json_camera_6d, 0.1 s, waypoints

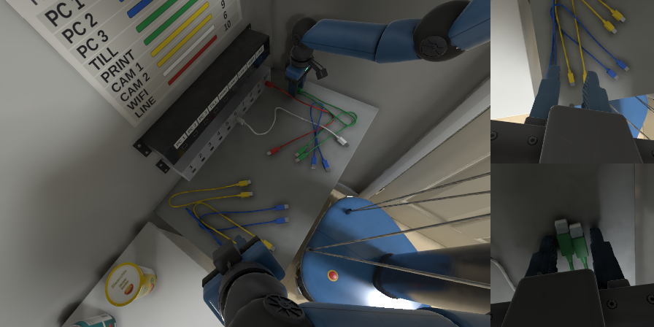R 189 -276 828, 10 40 91, 62 -74 26, 40. L -21 152 385, -18 4 98, 79 -59 17, 28. Base. Camera 1464, -13 -42 -90
{"right": {"position": [0.189, -0.276, 0.828], "rotation": [-0.781, -0.535, 0.322, 0.617, -0.743, 0.261], "gripper": 0.040}, "left": {"position": [-0.021, 0.152, 0.385], "rotation": [-0.584, -0.808, -0.076, 0.792, -0.587, 0.168], "gripper": 0.028}, "base": [0.000, 0.000, 0.000]}

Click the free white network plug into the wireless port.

{"right": {"position": [0.184, -0.297, 0.783], "rotation": [-0.781, -0.535, 0.323, 0.617, -0.743, 0.261], "gripper": 0.040}, "left": {"position": [-0.021, 0.152, 0.386], "rotation": [-0.584, -0.808, -0.076, 0.792, -0.588, 0.168], "gripper": 0.028}, "base": [0.000, 0.000, 0.000]}
